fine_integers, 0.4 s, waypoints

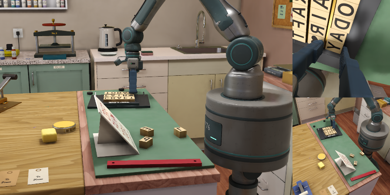R 403 -317 47, 4 14 -99, -23 -96 -15, 44. Base. Camera 817 1267 429, -28 -93 -24, -96 29 0
40313,-31708,4721,-29706,3572,-353,4354,0,0,0

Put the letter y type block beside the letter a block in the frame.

50784,-34494,5387,-29688,3574,-344,4354,0,-11,-1
